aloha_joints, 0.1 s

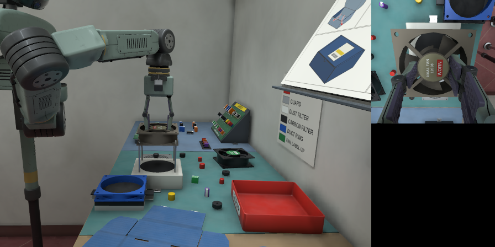R joints 75 117 -63 121 -53 96 144, 568 -20 177, 0 0 -100, -100 -1 0, 53. Torso joints 567. Base. Camera 592 -880 366, 7 98 -21, 100 -6 3
[1.304, 2.041, -1.105, 2.109, -0.930, 1.681, 2.516, 0.44, 0.567, 0.000, 0.000, 0.000]

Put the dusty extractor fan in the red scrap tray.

[1.292, 2.045, -1.067, 2.073, -0.911, 1.726, 2.520, 0.35, 0.566, 0.000, 0.000, 0.000]
